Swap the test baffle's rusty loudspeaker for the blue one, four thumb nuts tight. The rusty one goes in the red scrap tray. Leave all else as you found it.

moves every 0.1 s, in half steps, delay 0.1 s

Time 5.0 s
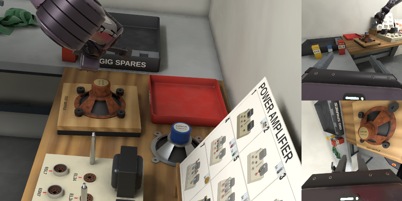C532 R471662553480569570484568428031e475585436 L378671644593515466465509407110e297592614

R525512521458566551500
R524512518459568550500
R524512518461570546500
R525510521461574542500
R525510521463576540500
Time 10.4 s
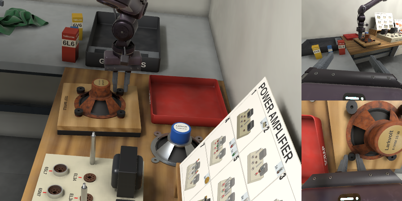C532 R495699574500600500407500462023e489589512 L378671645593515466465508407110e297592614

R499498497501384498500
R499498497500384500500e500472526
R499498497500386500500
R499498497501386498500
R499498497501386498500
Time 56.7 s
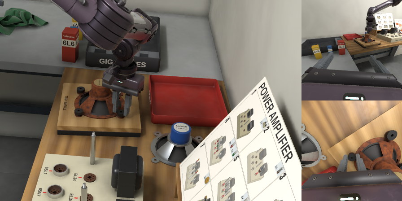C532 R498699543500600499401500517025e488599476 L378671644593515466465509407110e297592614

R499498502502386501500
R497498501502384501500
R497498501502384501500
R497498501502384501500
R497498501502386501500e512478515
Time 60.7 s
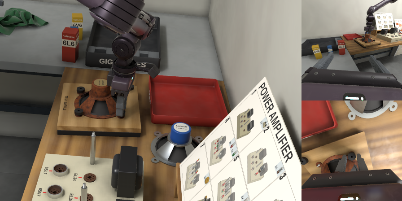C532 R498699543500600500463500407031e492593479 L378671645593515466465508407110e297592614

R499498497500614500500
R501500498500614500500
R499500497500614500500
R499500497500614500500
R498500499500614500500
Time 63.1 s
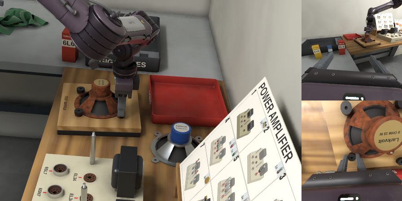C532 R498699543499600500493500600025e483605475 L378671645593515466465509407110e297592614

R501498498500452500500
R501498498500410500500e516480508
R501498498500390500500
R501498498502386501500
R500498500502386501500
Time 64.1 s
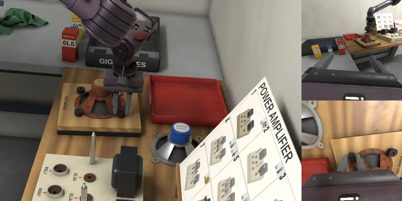C532 R498699543500600500404500473025e490596477 L378671644593515466465509407110e297592614

R498498499500386500500
R498498499500384500500
R498498499502384501500
R498498499502386501500
R498498499500386500500e511480516
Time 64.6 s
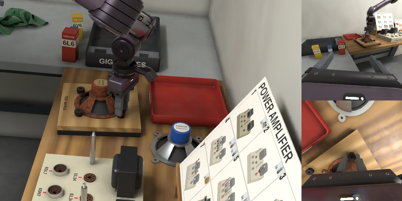C532 R498699543500600500479500402025e492592479 L378671645593515466465509407110e297592614

R498498499500386500500
R498498499500386500500
R498498499500384500500
R498498499502384501500
R499498497502386501500
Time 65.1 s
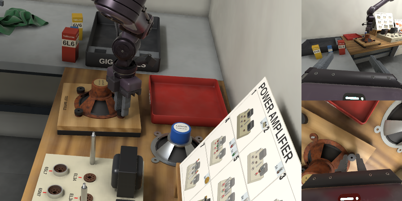C532 R498699543500600500577500437025e495586482 L378671645593515466465509407110e297592614

R499498497500386500500
R499498497500386500500e508478521
R499498497500386500500
R499498497500392500500
R499498497500434500500
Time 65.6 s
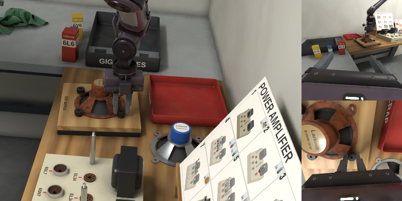C532 R498699543500600500592500538025e497581486 L378671645593515466465508407110e297592614

R499498497500478500500
hold
hold
R499498497499500502510
R499498497499500502506
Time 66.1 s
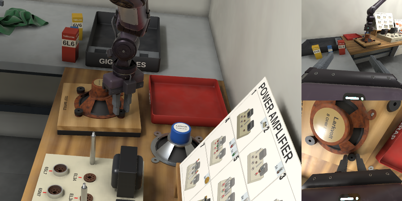C532 R498699543500600500583500555025e497581487 L378671645593515466465508407110e297592614

R499498497500500500500
hold
R499498497500508500500
R499498497500548500500
R499498497500592500500
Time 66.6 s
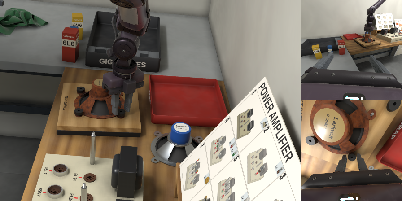C532 R498699543500600500587500549031e496581486 L378671645593515466465508407110e297592614

R500498496500612500500
R502498497500614500500
R501498498500614500500
R498500499500614500500
R499500497500614500500e495514497
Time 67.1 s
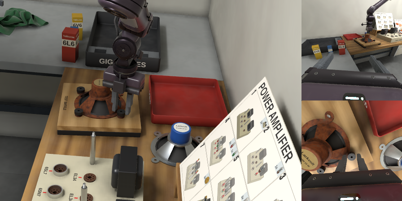C532 R498698543499600500586500449031e494587482 L378671645593515466465509407110e297592614

R499500497500616500500
R501498498500616500500
R498500496498614499500
R499498497498614499500
R498498499500614500500
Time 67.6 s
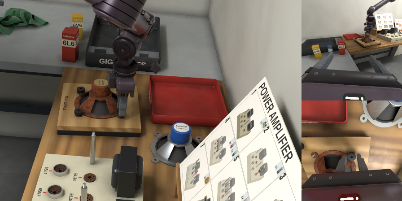C532 R498698543500600500495500400031e492591479 L378671645593515466465509407110e297592614

R501500498500614500500
R499500497500614500500
R499500497500614500500e494514498
R498500499500614500500
R501498498498616499500
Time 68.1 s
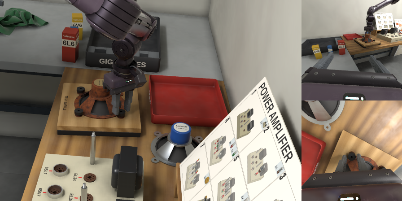C532 R498699543499600500409499458031e490596477 L378671645593515466465508407110e297592614

R499498497498616499500
R498500499500614500500
R498500499500614500500
R499500497500614500500
R499500497500614500500
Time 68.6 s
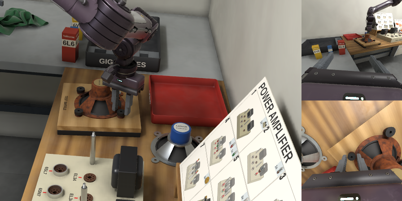C532 R498698543500600500421500562031e486601475 L378671645593515466465509407110e297592614

R499502497500614500500e488514500
R499502497500608500500
R499502497500566500500
R499500497500522500500
hold
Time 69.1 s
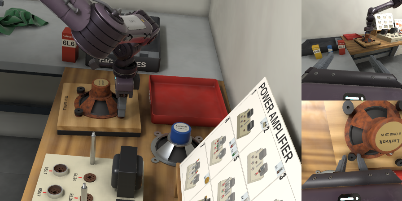C532 R498699543499600500493500600031e484604475 L378671645593515466465508407110e297592614

hold
R501498498501500498486
hold
R499500497500500500500
hold
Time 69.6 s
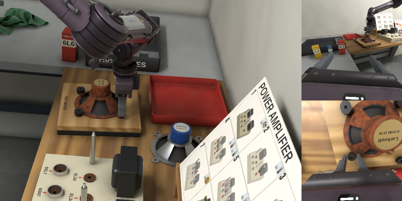C532 R498699543500600500494500600024e484604474 L378671645593515466465509407110e297592614

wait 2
R498500499500500500492
hold
R498500499500492500500
R498500499500452500500
R498500499500408500500
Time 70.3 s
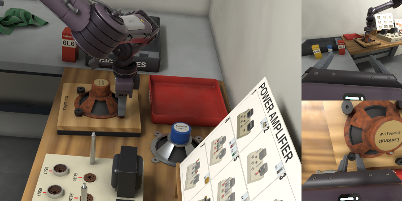C532 R498699543500600500478500598023e485604475 L378671645593515466465509407110e297592614

R498500499500388500500
R498500499500386500500
R499500497499386502500
R499500497499384502500e516480512
R499500497502386501500
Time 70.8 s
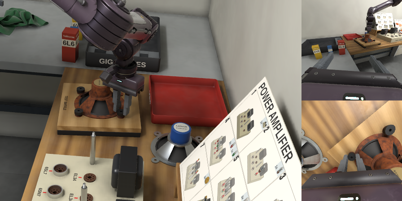C532 R498699543500600500404500527023e488599476 L378671645593515466465509407110e297592614

R499500497502386501500
R499500497500386500500
R499500497500386500500
R499500497500386500500
R499500497500384500500e512480515
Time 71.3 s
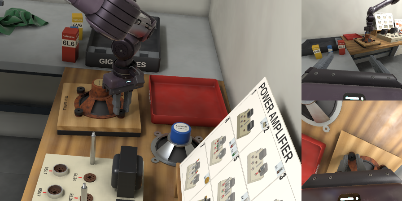C532 R498699543500600500431500427023e491594478 L378671645593515466465509407110e297592614

R499500497500384500500
R501500498500386500500
R501500498500386500500
R501500498500386500500
R501500498502386501500
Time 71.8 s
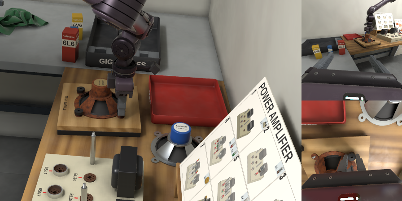C532 R498699543500600500533500405023e494589481 L378671645593515466465509407110e297592614

R501500498502384501500
R500500500500384500500e509478520
R500500500500386500500
R500500500502386501500
R500500500502386501500
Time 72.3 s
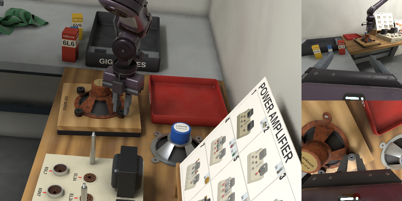C532 R498699543500600500599500486023e496584484 L378671645593515466465509407110e297592614

R500500500500386500500
R498500499500392500500
R498500499502432501500
hold
hold
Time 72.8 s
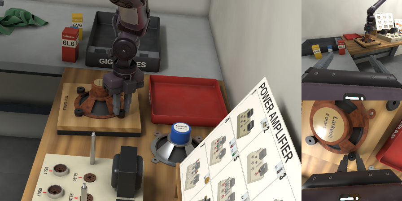C532 R498699543500600500583500555023e497580486 L378671645593515466465508407110e297592614

R498500499500500500500
hold
R498500499500500500510
R498500499500500500507
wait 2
R501498498500508500500
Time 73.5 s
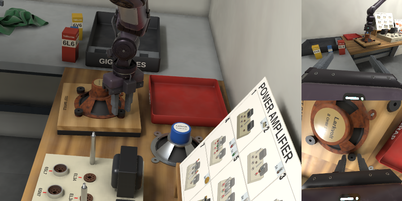C532 R498699543500600500583500556033e497581487 L378671645593515466465508407110e297592614

R500498496500548500500
R500496496500592500500
R499498497500612500500
R501498498500614500500e495514492
R499500497500614500500
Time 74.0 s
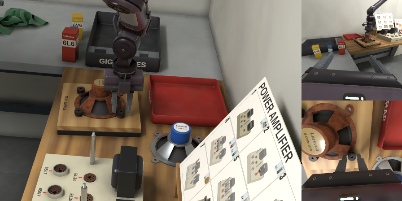C532 R498698543500600500600500490030e496584484 L378671645593515466465509407110e297592614

R499500497500614500500
R499500497500616500500
R499498497500616500500
R499498497500614500500
R499500497498614499500
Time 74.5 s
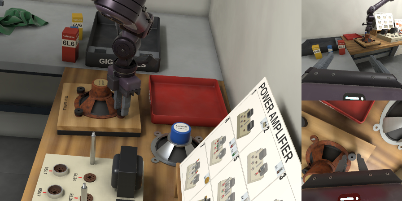C532 R498698543499600500537500407030e493589480 L378671645593515466465509407110e297592614

R501500498498614499500e494514498
R499500497500614500500
R499498497500614500500
R499500497500614500500
R499500497500614500500
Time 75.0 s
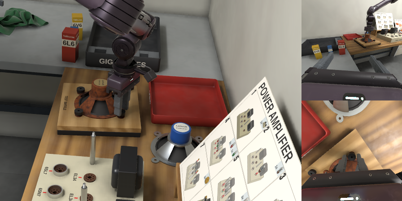C532 R498698543499600500435500424030e491594478 L378671645593515466465508407110e297592614

R499500497500614500500
R498498499500614500500
R498500499498616499500e492514502
R499500497498616499500
R501500498500614500500
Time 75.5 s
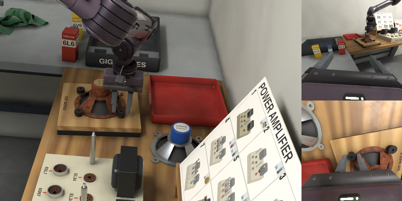C532 R498698543500600500403500523030e488598476 L378671645593515466465509407110e297592614

R499500497500614500500
R499500497500614500500
R499502497500614500500
R498502499500606500500
R499500497500566500500
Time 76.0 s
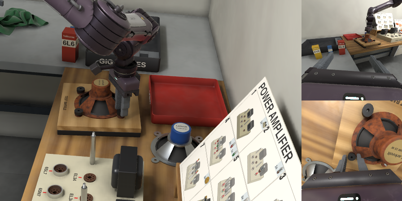C532 R498699543500600500474500597030e484604475 L378671645593515466465509407110e297592614

R501500498500524500500
hold
R498498499
R499498497501498498486
R499498497
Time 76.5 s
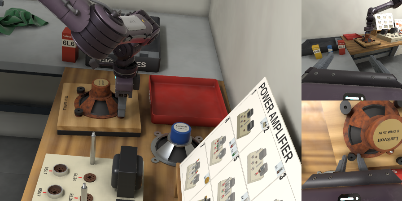C532 R498699543500600499494501600030e484605475 L378671645593515466465508407110e297592614

R497498498
hold
R498498499502492501500
R498498499502452501500e510488506
R498498499500408500500
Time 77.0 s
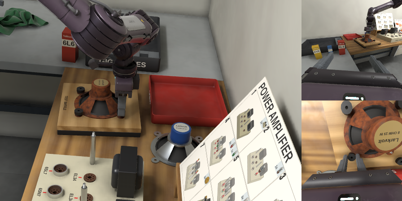C532 R498699543500600500486500599025e485603475 L378671645593515466465508407110e297592614

R498498499500390500500
R498498499502386501500
R498498499500384500500
R498498499500384500500
R498498499499386502500e513480513
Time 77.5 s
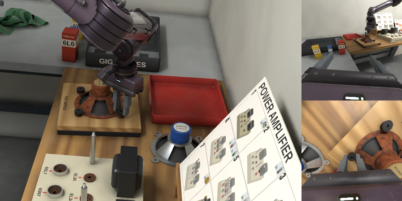C532 R498699543500600500407500537025e488599476 L378671645593515466465509407110e297592614

R498498499500386500500
R498498499502386501500
R498498499502386501500
R498498499500384500500
R498498499500384500500
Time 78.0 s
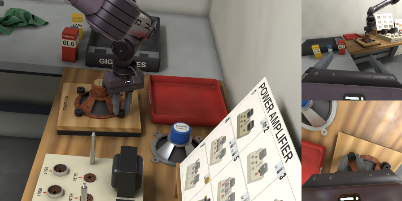C532 R498699543500600500417500444025e491595477 L378671645593515466465509407110e297592614

R498498499500386500500e512480515
R498498499500386500500
R498498499499386502500
R497498498499384502500
R497498498500384500500
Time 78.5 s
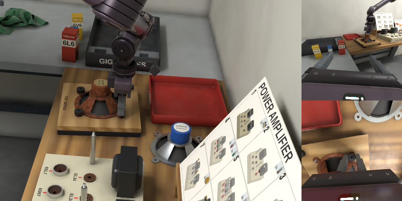C532 R498699543500600500522500403025e494589481 L378671645593515466465509407110e297592614

R497498498502386501500
R497498498502386501500e509480520
R497498498500386500500
R498498499500384500500
R498498499500384500500
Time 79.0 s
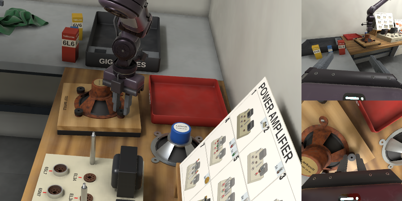C532 R498699543500600500597500475025e496584484 L378671645593515466465508407110e297592614

R498498499500386500500
R499498497500394500500
R499496497501434503500
R499492497
R499494497500496500500
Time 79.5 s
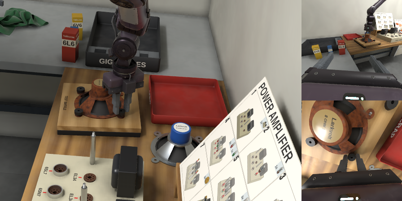C532 R498698543499600500583501555025e497580486 L378671645593515466465508407110e297592614

R499496497
hold
hold
hold
hold
R502494497
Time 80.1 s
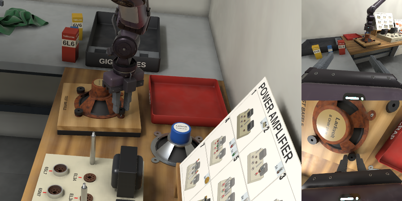C532 R498698543500600500583501556025e497580486 L378671645593515466465508407110e297592614

R504488493
R515488484
R527492472
R536498466
R536504466
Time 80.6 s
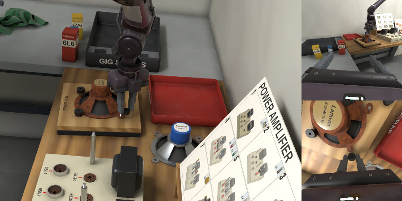C532 R503696539499600500583501556025e497578482 L378671645593515466465509407110e297592614

R525514476
R510520488
R502520497
R500516500
hold
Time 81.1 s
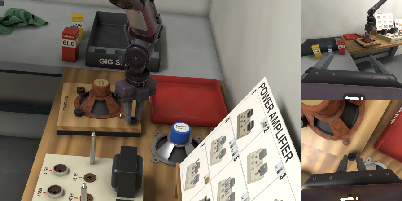C532 R507700536499600500583501556025e497580482 L378671645593515466465508407110e297592614

hold
hold
R499500497500500500510
R499500497500500500506
hold
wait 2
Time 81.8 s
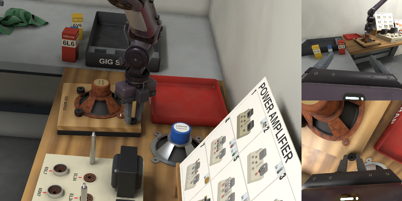C532 R507700536500600500583501556031e497580482 L378671645593515466465508407110e297592614

hold
R498496499500512500500
R498490499500534500500
R499482497500562500500
R499476497500588500500e500496488
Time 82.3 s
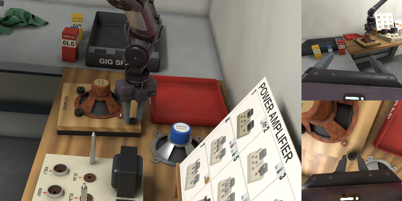C532 R507699536499600500595501532031e497580480 L378671645593515466465508407110e297592614

R493476496500602500500
R483482496500606500500
R472488492500606500500
R466490490498606499500
R464492489498608499500
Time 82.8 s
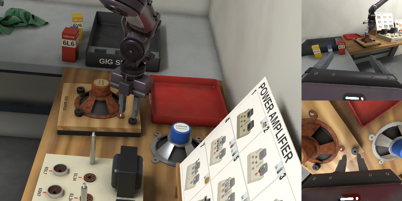C532 R503694535499600500585500447031e496581475 L378671645593515466465508407110e297592614

R460494491500608500500
R460494491500606500500
R462492490500606500500
R462492490500608500500e496504488
R462494490500608500500
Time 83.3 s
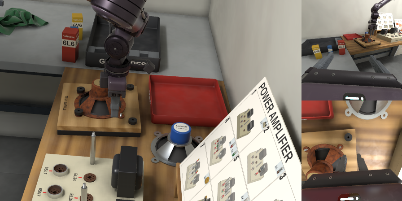C532 R491692532500600500489500401031e493584468 L378671645593515466465508407110e297592614

R462494492500606500500
R462494492500608500500
R463494498500608500500
R465498506500606500500
R467500515500606500500
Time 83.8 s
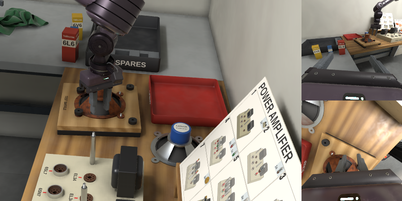C532 R481691532500600500410500457031e491587466 L378671644593515466465509407110e297592614

R467502519499608502500e496522521
R467502519499608502500e495522523
R467502519500608500500e493526519
R465502518500608500500e491528518
R466502516500606500500
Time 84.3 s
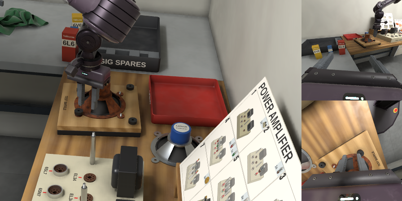C532 R472692538499600500416500555031e489594471 L378671645593515466465508407110e297592614

R470500517500594500500
R476500511500574500500
R487500506500548500500
R494500501500520500500
hold
